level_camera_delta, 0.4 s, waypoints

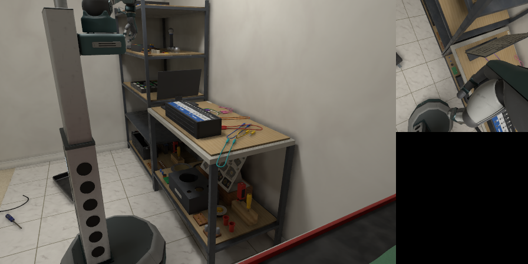R -471 24 1831, -37 76 -54, 49 65 57, 12, tips 15 28 124, 15 66 125, 6 43 74. Base. Camera 1339, 0 35 94, 100 0 0

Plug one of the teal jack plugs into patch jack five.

R500596500500500500501t500500500i499500500m500500500 B500500500
